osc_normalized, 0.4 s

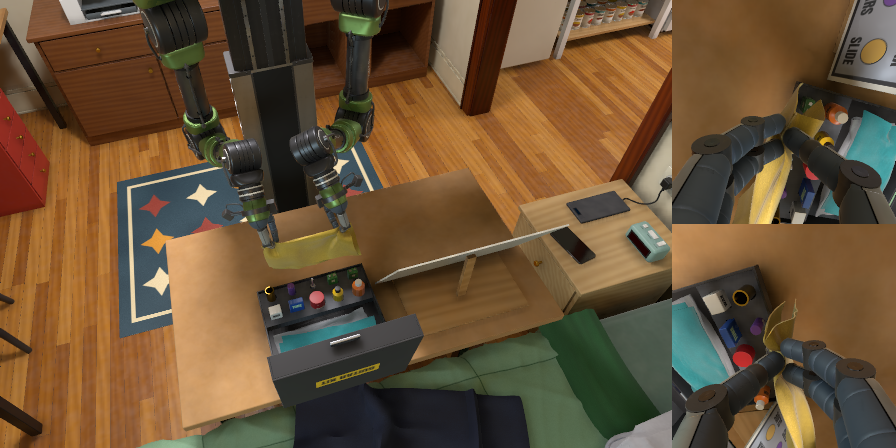R 441 -125 191, 9 14 -99, -98 16 -6, 0, tips 0 -9 147, 12 6 147, -12 5 147. L 448 58 192, 4 14 -99, 98 19 7, 0, tips 0 8 147, 12 -7 148, -12 -6 148. Base. Camera 1240 -146 1198, -62 15 -77, 28 96 -4

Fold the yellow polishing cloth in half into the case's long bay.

[0.004, -0.010, -0.003, 0.000, 0.000, 0.000, 1.00, 0.000, 0.000, 0.000, 0.000, 0.000, 0.000, 0.000, 0.000, 0.000, 0.005, -0.009, -0.003, 0.000, 0.000, 0.000, 1.00, 0.000, 0.000, 0.000, 0.000, 0.000, 0.000, 0.000, 0.000, 0.000, 0.001, -0.002, 0.000]
